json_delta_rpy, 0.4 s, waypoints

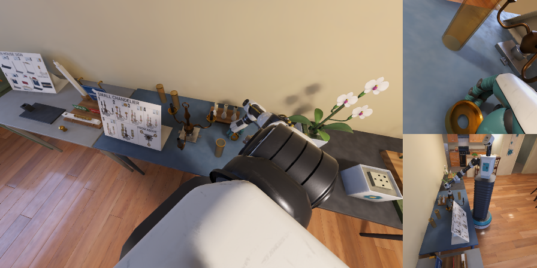R 236 -553 758, 0 0 -100, 50 87 0, 54, tips 15 13 124, 24 81 125, 6 81 125, -10 40 63, -21 39 57. Base. Head -44 57. Camera 39 -55 1547, 39 -37 -84, -70 -72 0

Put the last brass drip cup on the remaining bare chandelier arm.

{"arm": {"position": {"x": 2.0, "y": 4.2, "z": 25.9}, "rotation": {"roll": -0.3, "pitch": -0.3, "yaw": 0.0}, "grip": 0.40, "thumb": {"thumb_x": 1.0, "thumb_y": 14.9, "thumb_z": -1.9}, "index": {"index_x": -0.8, "index_y": -9.0, "index_z": -0.8}, "middle": {"middle_x": 0.1, "middle_y": -8.9, "middle_z": -1.8}, "ring": {"ring_x": 0.1, "ring_y": 0.0, "ring_z": -4.9}, "little": {"little_x": 0.2, "little_y": 0.6, "little_z": -3.7}}, "base": {"forward": 0.6, "left": -0.1, "turn_left": 0.0}}
